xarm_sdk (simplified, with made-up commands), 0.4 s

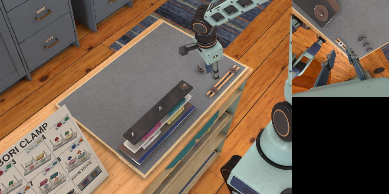R 368 -143 137, -11 -25 -96, 90 -45 1, 39. Base. Camera -1 648 1064, 40 -47 -79, -75 -66 0
arm.set_servo_cartesian([367.6, -142.6, 137.3, 179.5, 15.7, 63.4])
arm.set_gripper_position(242)
base.move(0.0, 0.0, 0.0)

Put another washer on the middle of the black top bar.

arm.set_servo_cartesian([358.6, -166.9, 69.6, 179.8, 18.1, 78.1])
base.move(0.0, 0.1, 0.0)
